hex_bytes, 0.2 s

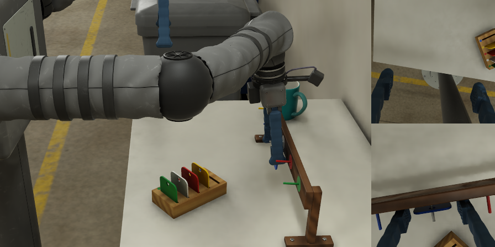R 188 616 1035, 13 99 0, 3 0 -100, 76. L -49 422 1213, 0 100 0, 5 0 -100, 124. Camera 1566, 0 48 88, 100 0 0

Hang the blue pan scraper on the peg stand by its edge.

7B9804706800800800641800800800800800800000
